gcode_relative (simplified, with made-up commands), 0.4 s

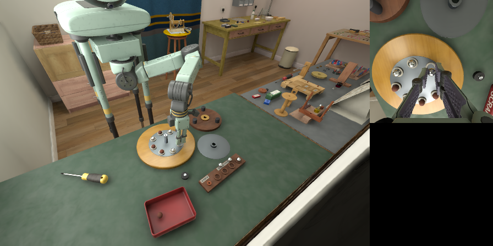R 652 59 64, 0 0 -100, 98 -19 0, 17. Base. Camera 1083 -218 619, -61 43 -67, 56 83 2

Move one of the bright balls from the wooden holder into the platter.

G91 G1 X-1.3 Y0.0 Z-16.4 A0.0 B0.0 C0.0 S9.6
